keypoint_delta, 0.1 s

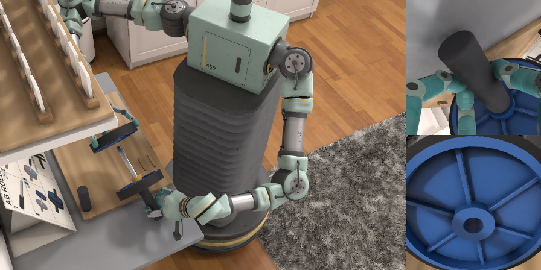R -197 1106 904, 54 52 -67, -84 43 -34, 142, tips 0 -85 144, 74 42 144, -74 41 144. L -53 1239 738, -66 63 41, -64 -19 -74, 21, tips 0 28 147, 6 -12 141, -4 -13 140. Base. Camera 2026, 6 76 64, 100 -8 0

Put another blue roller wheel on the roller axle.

R509510489495502497502497501t499535507i457473507m545474507 L500500500510504511491498489t501468484i480519481m517520483 B500500500
